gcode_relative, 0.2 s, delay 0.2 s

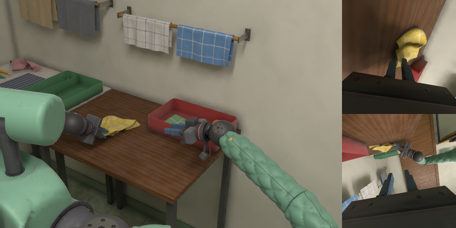R 640 -52 186, 0 97 -24, -100 0 0, 30. L 660 297 30, 79 1 -61, 61 1 79, 15. Camera -357 -710 903, 73 48 -48, 56 -83 2

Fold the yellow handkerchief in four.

T2 G91 G1 X1.0 Y-0.5 Z0.3
